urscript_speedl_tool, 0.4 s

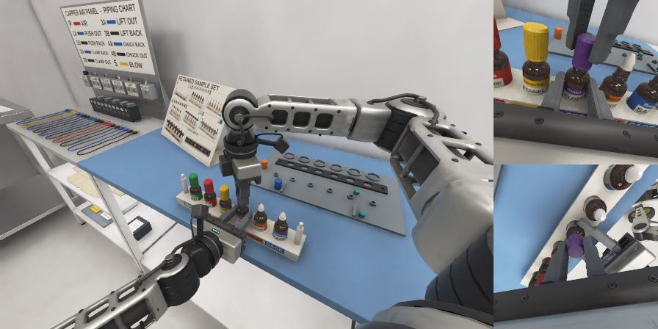R -11 322 354, 0 100 0, 32 0 -95, 22. L -13 378 352, 50 17 85, 86 0 -51, 32. Base. Camera 424, 0 55 84, 100 0 0

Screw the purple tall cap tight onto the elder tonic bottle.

speedl(in_tool([0.000, 0.000, 0.000, 0.00, 0.00, 0.00]), a=5) # right
rq_move(177) # right
speedl(in_tool([0.000, 0.000, 0.000, 0.00, 0.00, 0.00]), a=5) # left
rq_move(253) # left
set_base([0.000, 0.000, 0.000])
